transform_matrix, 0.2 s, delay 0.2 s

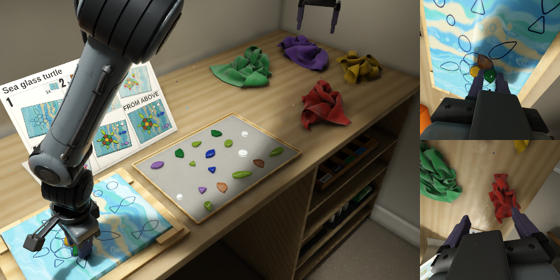R 130 -320 255, 0 0 -100, -94 -34 0, 94. L 201 598 47, 21 -2 -98, -97 10 -21, 29. Base. Camera -329 829 708, 49 -63 -61, -79 -61 -1
right matrix: 0.343 -0.939 0.000 0.130 -0.939 -0.343 -0.001 -0.320 0.001 0.000 -1.000 0.255; gripper: 0.094
left matrix: -0.101 -0.973 0.209 0.201 -0.995 0.099 -0.022 0.598 0.001 -0.210 -0.978 0.047; gripper: 0.029
base: 0.000 0.000 0.000

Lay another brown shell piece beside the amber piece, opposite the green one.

left matrix: -0.039 -0.979 0.199 0.195 -0.999 0.038 -0.008 0.583 0.001 -0.199 -0.980 0.067
